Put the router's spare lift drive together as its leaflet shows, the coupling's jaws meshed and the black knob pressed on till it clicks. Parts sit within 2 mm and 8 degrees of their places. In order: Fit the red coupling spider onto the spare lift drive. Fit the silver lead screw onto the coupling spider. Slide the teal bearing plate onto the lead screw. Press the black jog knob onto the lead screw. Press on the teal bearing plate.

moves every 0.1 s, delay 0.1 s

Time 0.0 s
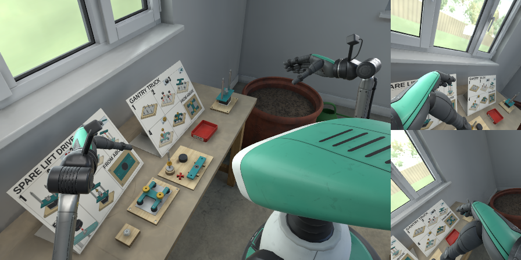C541 R585604448411546505503495600096t515488623i521606624m504606625r487607622l472604602e633664392 L448614376544554572579515441096t515512623i521394624m504394625r487393622l472396602e449647261

hold
R500497500 L500497500
R501492499e496495503 L501491499e500488496
R501485499e493489504 L501484499e501478493
R501479499e493482503 L501477498501500501500e503471492
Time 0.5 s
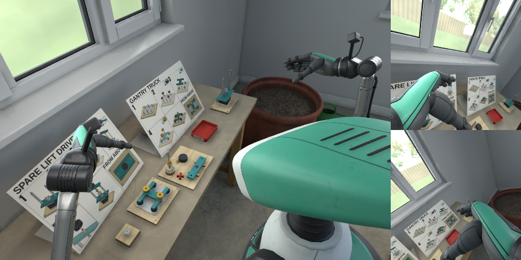C541 R586601448411546505503495600096t515488623i521606624m504606625r487607622l472604602e633663393 L448611376544554572579514441096t515512623i521394624m504394625r487393622l472396602e448645261

R501475498e496478503 L502475499e503469494
R501472499500500500500e497475504 L501472499e502468496
R500474500e498476503 L499474500e502470497
R499478501e498479500 L499479500e503474497
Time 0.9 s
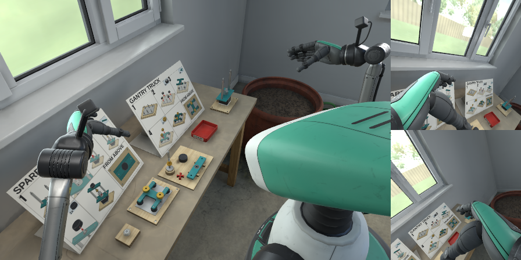C541 R586590448411546505503495600096t515488623i521606624m504606625r487607622l472604602e631653395 L449600376544554572579516441096t515512623i521394624m504394625r487393622l472396602e449632259

R499479500500500500500e498479500 L499480500e503475497
R500479500e497480500 L500480500e503476498
R500479500e497480500 L500479500e503476498
R500479500e497480499 L500480500e503476498
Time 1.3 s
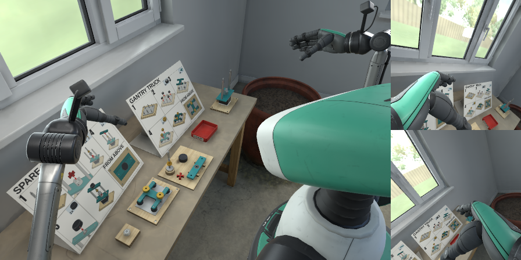C541 R586581448411546505503495600096t515488623i521606624m504606625r487607622l472604602e630644395 L449591376544554572579515441096t515512623i521394624m504394625r487393622l472396602e451622257

R499478500e498479500 L500479500e503474498
R499479500e497479500 L500480500e502475498
R499480500e497480500 L499480500e502476498
R499480500e496480500 L499480500e502476499
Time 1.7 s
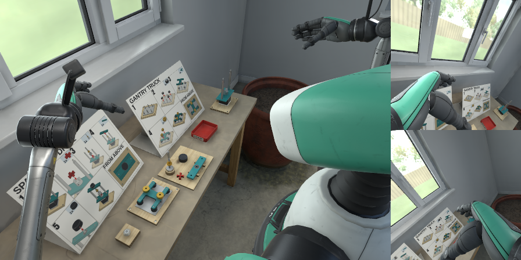C541 R586573448411546505503495600096t515488623i521606624m504606625r487607622l472604602e629635395 L449583376544554572579515441096t515512623i521394624m504394625r487393622l472396602e452611257

R499479500e496479501 L499480500e502475498
R500481501e494481500 L500482501e502476498
R500487501e492486498 L499487501e502479496
R499494500e493493499 L500494500499500499500e501487497
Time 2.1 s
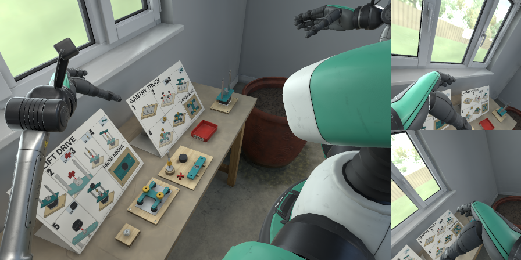C541 R586565448411546505503495600096t515488623i521606624m504606625r487607622l472604602e627627395 L448575376544554572579515441096t515512623i521394624m504394625r487393622l472396602e453601256

Re496498501
L500501500
hold
hold
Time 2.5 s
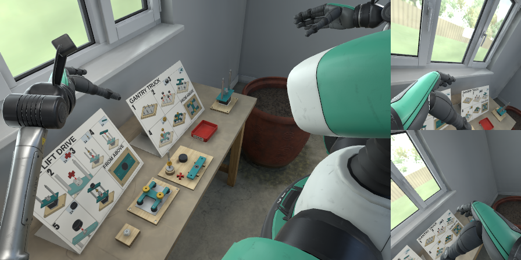C541 R585564448411546505503495600096t515488623i521606624m504606625r487607622l472604602e625625395 L448574376544554572579514441096t515512623i521394624m504394625r487393622l472396602e453598255

hold
Rm500497500
Ri498500500m500480498r500487501l500497502
Ri496500500m500453483r500460494l502476507
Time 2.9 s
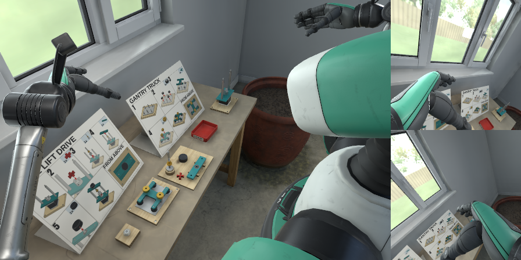C541 R585564448411546505503495600096t515488623i521606624m504604625r487606622l472604602e625625395 L448574376544554572579514441096t515512623i521394624m504394625r487393622l472396602e453598255

Ri495500500m502446459r502440468l506444494
Rm503464455r503452451l507441464
Ri498500500m502487470r502479456l504466454
Rr501496477l501494469
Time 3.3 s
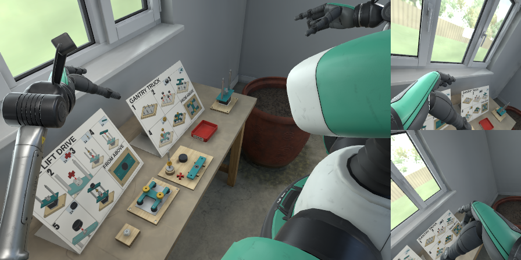C541 R585564448411546505503495600072t515488623i516604624m506545581r490541581l479539582e625625395 L448574376544554572579514441096t515512623i521394624m504394625r487393622l472396602e453598255

Rm500499496l500501488
hold
R499500501r500500499
R496503502499499499500l500500498
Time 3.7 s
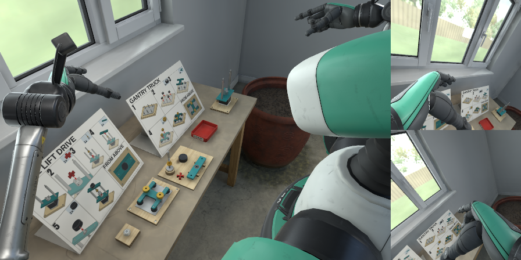C541 R585564448411546505503495600072t515488623i515606624m506543574r490540567l479539561e625625395 L448574376544554572579514441096t515512623i521394624m504394625r487393622l472396602e453598255

R491508504499498498500
R484513506499497498500
R477519509498496497500e492507497
R471525510497495496500e489509497
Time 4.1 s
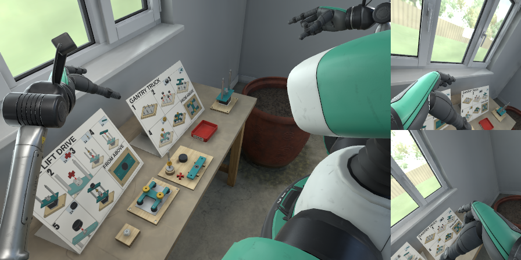C541 R581568450412548501500497600072t515488623i515606624m506543574r490540567l478539560e625626395 L448574376544554572579514441096t515512623i521394624m504394625r487393622l472396602e453598255

R464531510497493496500e488511495
R457538508497492496500e488514493
R450544505497491495500e487515492
R444550500497489494500e485516491
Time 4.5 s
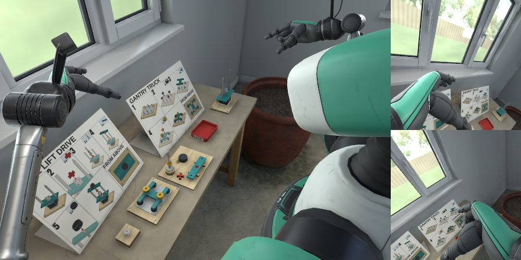C541 R565583453416553490489502599072t515488623i515606624m506543574r490540567l478539559e620630393 L448574376544554572579514441096t515512623i521394624m504394625r487393622l472396602e453598255

R438554494497488494500e483516489
R433558486497486495500e482517486
R428561477498485495500e481517484
R425563465499484495500e479518482
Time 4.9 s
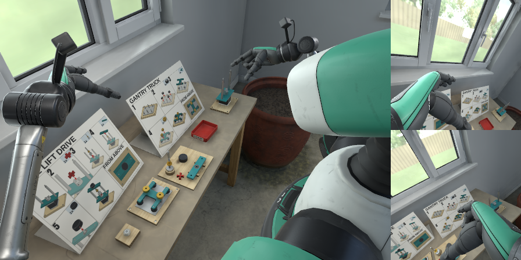C541 R539607449424559472471508595072t515488623i515606624m506543574r490540567l478539559e613637388 L448574376544554572579514441096t515512623i521394624m504394625r487393622l472396602e453598255

R424563453500482496500e478518480
R424561441500480497500
R425557430502480498500
R429552419503479499500
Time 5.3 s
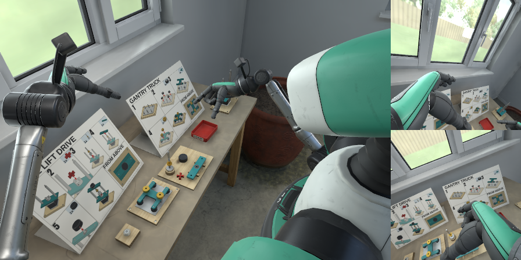C541 R508633428438563453447511584072t515488623i515606624m506543574r490540567l478539559e604644381 L448574376544554572579514441096t515512623i521394624m504394625r487393622l472396602e453598255

R434546411506478500500
R441538407509477502500
R448532407514477503500
R457526410519477504500
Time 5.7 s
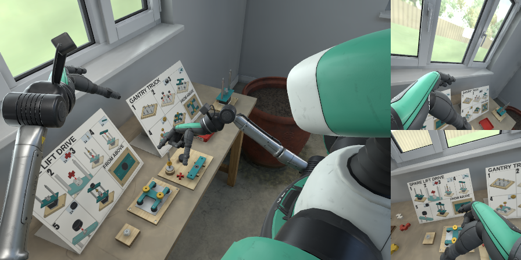C541 R483652391455568442423504564072t515488623i515606624m506543574r490540567l478539559e596649371 L448574376544554572579514441096t515512623i521394624m504394625r487393622l472396602e453598255

R465522415523477505500
R472519422526477507500
R478516428528477508500
R483513434528478509500
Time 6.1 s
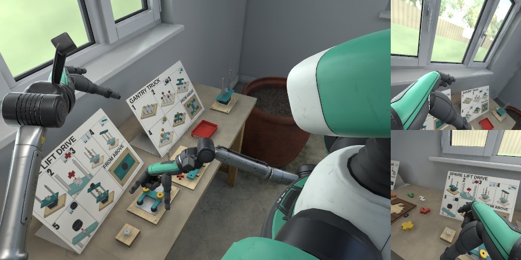C541 R469662357467583455407481532072t515488623i515606624m506543574r490540567l478539559e589651365 L448574376544554572579514441096t515512623i521394624m504394625r487393622l472396602e453598255

R488511439527479510500
R492508445526480510500
R496506451523482510500e493500493
R498505457519484509500e494501493
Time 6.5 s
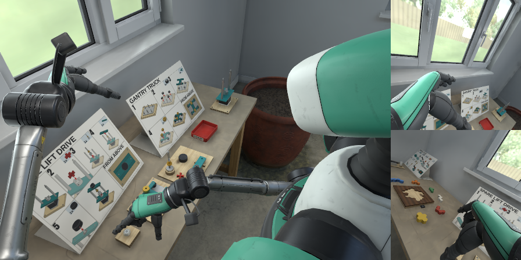C541 R464667333466592479407464492072t515488623i515606624m506543574r490540567l478539559e584651363 L448574376544554572579514441096t515512623i521394624m504394625r487393622l472396602e453598255

R500504464516486508500
R501502471513489507500
R501501479510492506500
R501501486506495504500
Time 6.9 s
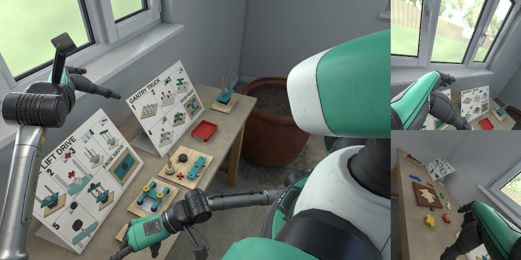C541 R464668320458591492415458467072t515488623i515606624m506543574r490540567l478539559e581651360 L448574376544554572579514441096t515512623i521394624m504394625r487393622l472396602e453598255

R501500493
hold
R500500500500499500500
hold
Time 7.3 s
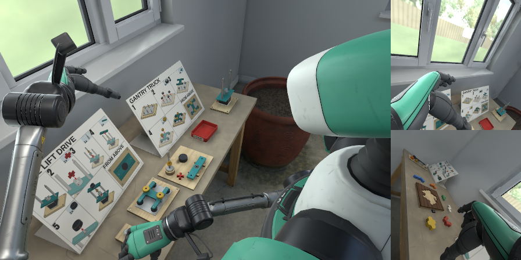C541 R464669317456590494417458463072t515488623i515606624m506543574r490540567l478539559e581651360 L448574376544554572579514441096t515512623i521394624m504394625r487393622l472396602e453598255

R500500500500500500500
L500500500 B501498500
B504492499
B508483498
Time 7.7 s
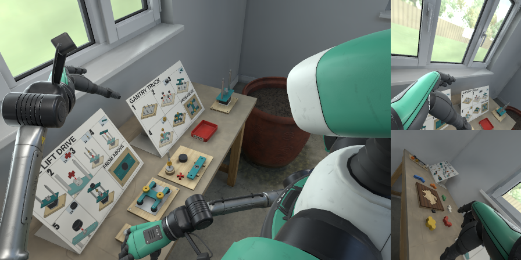C541 R464669317457590494418458462072t515488623i515606624m506543574r490540567l478539559e581651360 L448574376544554572579514441096t515512623i521394624m504394625r487393622l472396602e453598255

B512473496
B515464495
B519457494
B522450494
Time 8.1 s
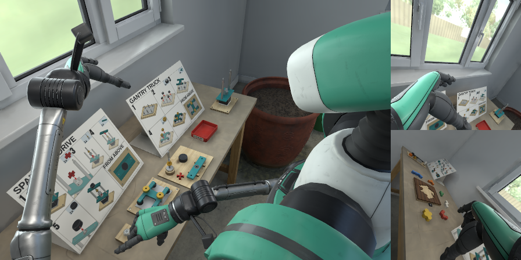C541 R468669331457590495417458463072t515488623i515606624m506543574r490540567l478539559e585651371 L453574390545554571578514440096t515512623i521394624m504394625r487393622l472396602e456598267

B525444493
B526440493
B528437492
B529434491
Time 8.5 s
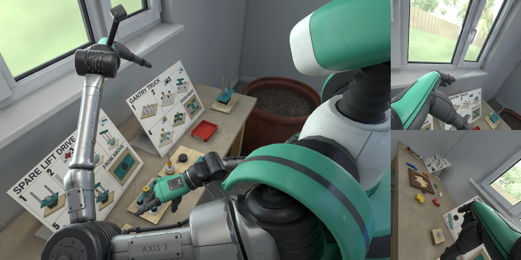C541 R476669358456590496416458465072t515488623i515606624m506543574r490540567l478539559e593651394 L462574417546554570577514438096t515512623i521394624m504394625r487393622l472396602e462598293

B529434491
B528436492
B527438492
B526442493
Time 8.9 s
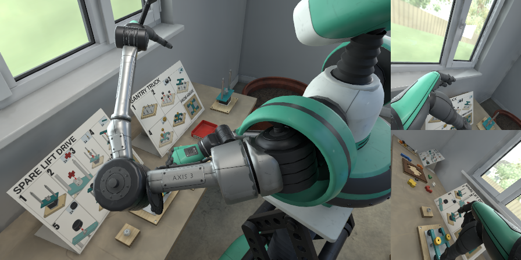C541 R488669392456590496416458467072t515488623i515606624m506543574r490540567l478539559e607651428 L475574452548554569575514436096t515512623i521394624m504394625r487393622l472396602e473598331

B523448493
B520454494
B517461495
B514470496
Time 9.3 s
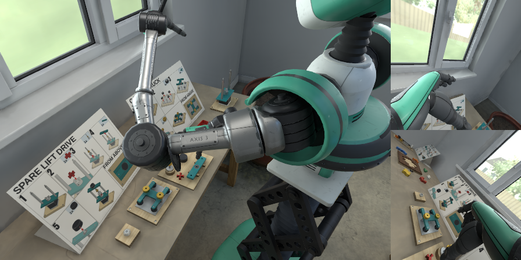C541 R495669413456590497415457469072t515488623i515606624m506543574r490540567l478539559e613651444 L483574473549554568574514435096t515512623i521394624m504394625r487393622l472396602e478598349

B509479497
B505488499
R499500497 L499499495501500500500
hold
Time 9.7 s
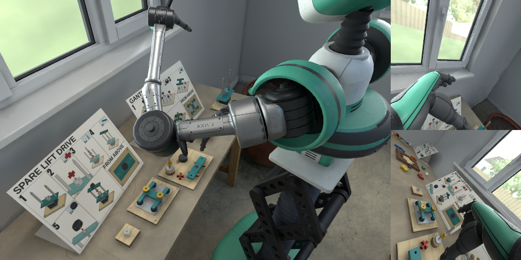C541 R498669421456590497415457469072t515488623i515606624m506543574r490540567l478539559e618651454 L487574482550554568574514434096t515512623i521394624m504394625r487393622l472396602e482598359

hold
hold
hold
hold
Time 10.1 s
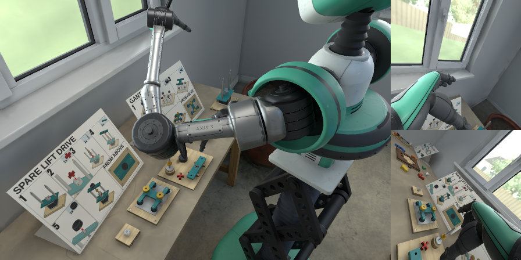C541 R498669420456590498415458469072t515488623i515606624m506543574r490540567l478539559e618651454 L487574480550554568574515434096t515512623i521394624m504394625r487393622l472396602e482598359

hold
hold
hold
hold
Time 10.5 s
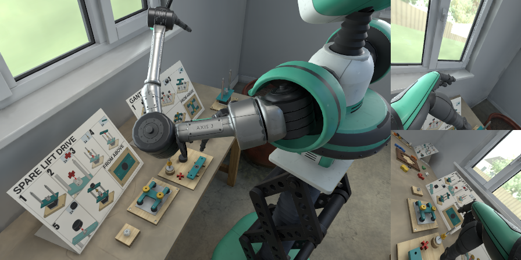C541 R498669420456590498415458469072t515488623i515606624m506543574r490540567l478539559e618651454 L487574480550554568574515434096t515512623i521394624m504394625r487393622l472396602e482598359

R500511500t500503501i500498501
R500524500t500508502i500492502
R500539500t500511501i500488501
R499545500501499500500t500512500i500489500
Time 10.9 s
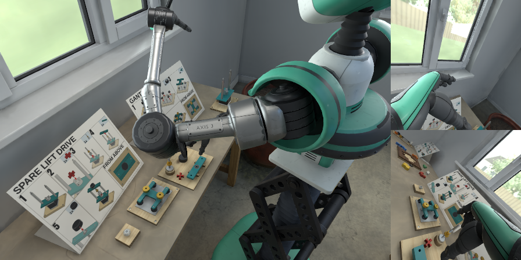C541 R498675420456590498415458469062t515493625i515598626m506543574r490540567l478539559e618651453 L487574481550554568574515434096t515512623i521394624m504394625r487393622l472396602e482598359

R495537499504496496500t500510500i500493499
R491520498508493492500t500510500i500492500
R489499498510490490500t500512500i500488500
R489488497511489489500t500511500i500489500
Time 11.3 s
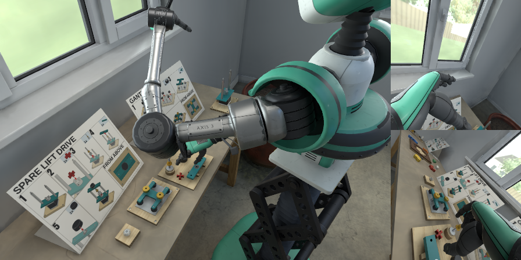C541 R495688420465593503415469458039t515510625i515583626m506543574r490540567l478539559e611649456 L487574480550554568574515434096t515512623i521394624m504394625r487393622l472396602e482598359

R488486497511488488500t500510500i500491500
R488491497511488488500t500506499i500493499r500501499
R488499497510489488500t500498500i500498500e462477508
R490507497509490489500t500501500e464475508
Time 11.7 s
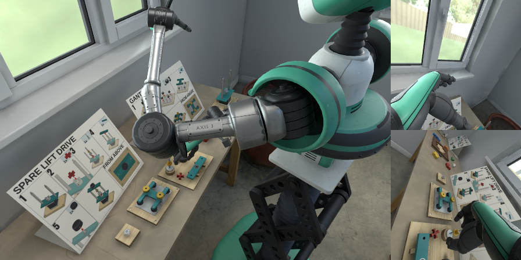C541 R491684419477597512419488443025t515519624i515574625m506543574r490540566l478539559e599643460 L487574481550554568574515434096t515512623i521394624m504394625r487393622l472396602e482598359

R493518499506493492500t500508499i500491499m500500499r500500499l501500499e474479508
R497527500503496496500t500502500i500499500m500500501r500500501l501500500e484485506
R499527500i500502500m500500501r500500501e491490505
R500519500e494493505
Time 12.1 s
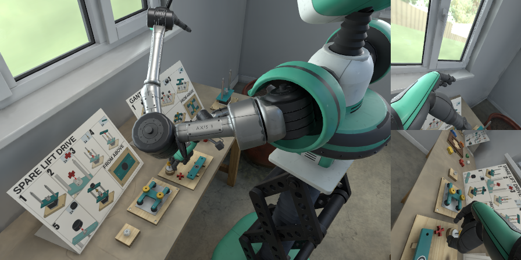C541 R489692419486597518424501435021t515521624i515571625m506543574r490540566l479539559e588635462 L486574480550554568574514434096t515512623i521394624m504394625r487393622l472396602e482598359

R501510500e497497503
R501504500
R500500500
hold
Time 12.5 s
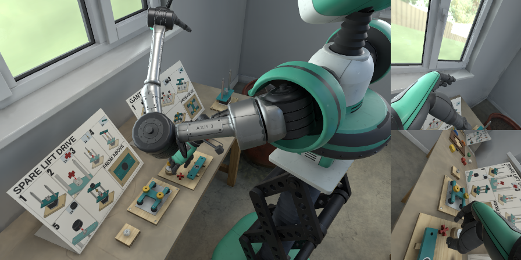C541 R489696419485597517424500435025t515519624i515574625m506543575r490540566l479539559e586633464 L487574480550554568574515434096t515512623i521394624m504394625r487393622l472396602e482598359

R500501500
R499507501500501500500e497497500
R498513501500502500500e494495500
R498516501e495497498
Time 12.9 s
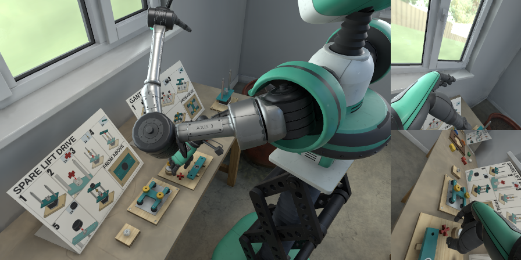C541 R488698419486597517423500436025t515519624i515574625m506543575r490540566l479539559e586632464 L487574480550554568574515434096t515512623i521394624m504394625r487393622l472396602e482598359

R500517500
R500515500
R500511500
R501506500
